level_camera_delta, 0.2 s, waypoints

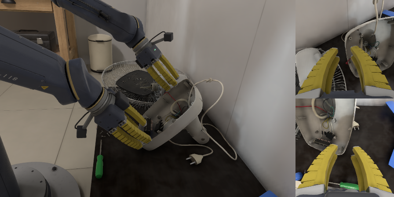R 2 343 441, 64 73 24, 20 14 -97, 42. L 103 269 638, 69 70 -15, -24 3 -97, 35. Camera 432, 2 46 89, 100 -5 0

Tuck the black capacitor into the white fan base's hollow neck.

R500500500500500500499 L510510494500499499499
